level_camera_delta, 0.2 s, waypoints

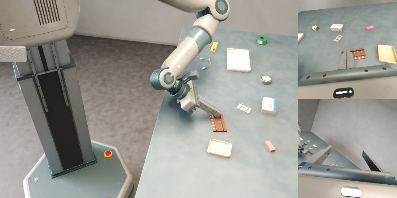R -206 243 351, 99 7 9, 11 -39 -91, 128. L 248 780 799, 79 61 0, 0 0 -100, 1. Camera 806, 0 67 75, 100 1 0

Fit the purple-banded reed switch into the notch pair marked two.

R500500500500500500500 L500503500500500500499
